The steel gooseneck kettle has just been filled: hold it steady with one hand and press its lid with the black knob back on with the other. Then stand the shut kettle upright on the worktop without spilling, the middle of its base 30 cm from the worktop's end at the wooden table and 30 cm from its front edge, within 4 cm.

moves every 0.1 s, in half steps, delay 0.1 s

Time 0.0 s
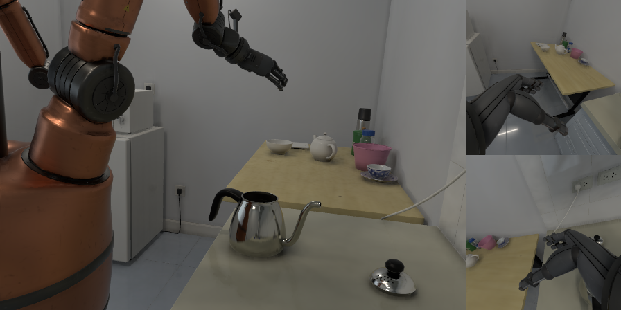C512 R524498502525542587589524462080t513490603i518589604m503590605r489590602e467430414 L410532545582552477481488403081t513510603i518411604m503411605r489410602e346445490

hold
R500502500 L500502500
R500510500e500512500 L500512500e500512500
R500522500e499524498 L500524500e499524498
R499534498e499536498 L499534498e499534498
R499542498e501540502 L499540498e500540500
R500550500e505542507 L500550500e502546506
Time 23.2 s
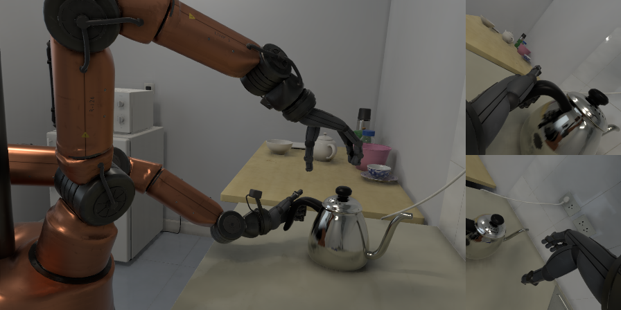C512 R550537425520598502597479510071t513497605i518581605m503581605r489581602e450480386 L554580470596492475475501403000t547416565i518458570m504457565r490457561e434555455

L499502498t505503501i500477514r500482519
Li501486507r499488508
Lt502501500i501494502m500491503r499491504
hold
hold
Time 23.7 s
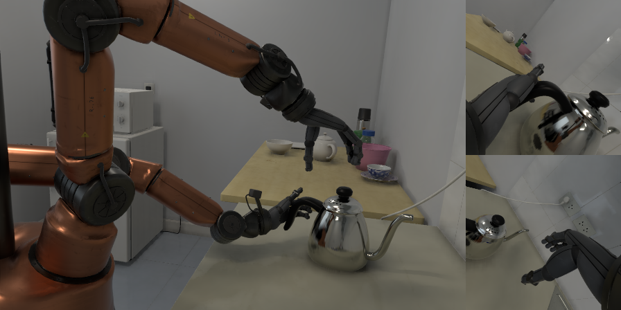C512 R550537425520598502597479510071t513497605i518581605m503581605r489581602e450480386 L554580470597491475475500403000t553420567i519433588m504433592r489438587e434555455

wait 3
L500500500
hold
hold
L498500505
L494500513
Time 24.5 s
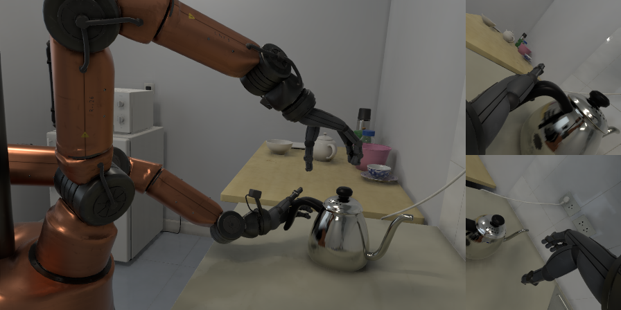C512 R550537425520598502597479510071t513497605i518581605m503581605r489581602e450480386 L554580470597491475475500403000t554420567i520432588m504430593r489434589e434555455

L490498523
L482494532
L474490540
L467482542
L458470542e482434537
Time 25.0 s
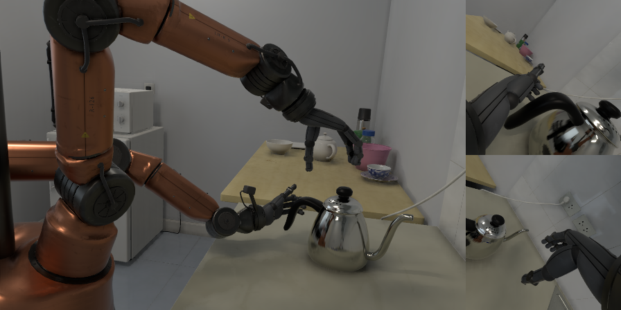C512 R550537425520598502597479510071t513497605i518581605m503581605r489581602e450480386 L550579477597491475475500403000t554420567i520432588m504430593r489434589e433550461

L450460538e476424537
L449458534
L455460528
L467470519
L479482512
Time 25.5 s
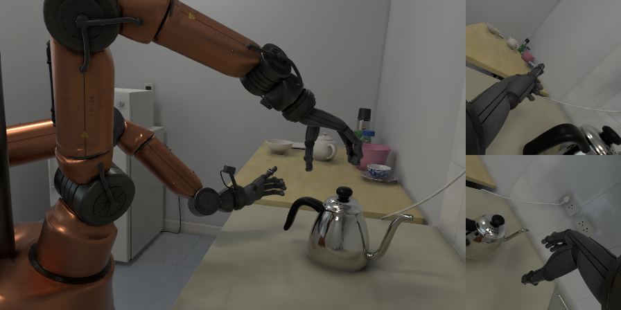C512 R550537425520598502597479510071t513497605i518581605m503581605r489581602e450480386 L538569487596491475475500403000t554420567i520432588m504430593r489434589e426532471

L491492505
L498496501
hold
hold
hold
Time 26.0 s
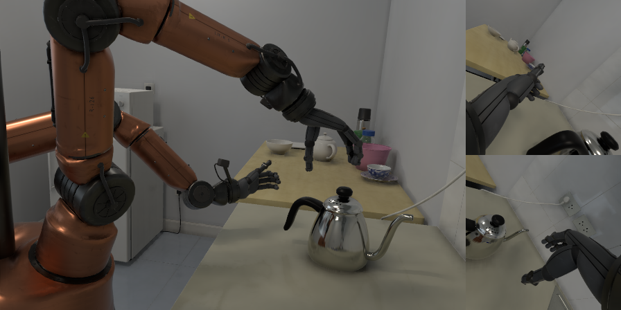C512 R550537425520598502597479510071t513497605i518581605m503581605r489581602e450480386 L536567488596491475475500403000t554420567i520432588m504430593r489434589e424529473

hold
hold
hold
hold
hold
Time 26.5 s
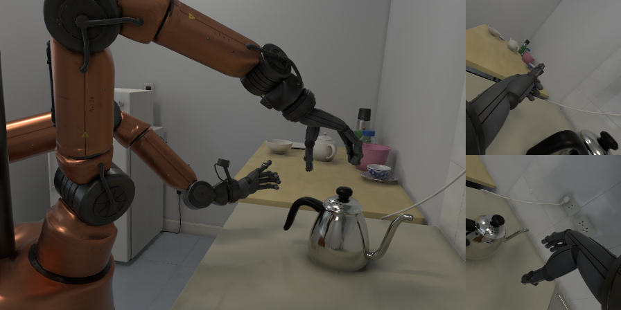C512 R550537425520598502597479510071t513497605i518581605m503581605r489581602e450480386 L536567488596491475475500403000t554420567i520432588m504430593r489434589e424529473

done
